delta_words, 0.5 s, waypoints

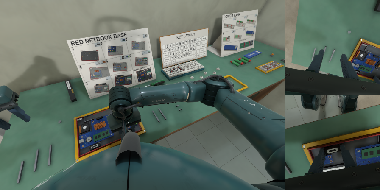R -65 456 206, 0 100 -1, -91 0 -41, 39. L -413 330 181, 0 100 0, 85 0 52, 43. Base. Head -5 48. Camera 1302, 0 74 67, 100 0 0

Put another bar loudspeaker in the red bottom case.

R right 1 down 8 near 1 tipaway 1 tipleft 1 close 6 L right 0 B500500500
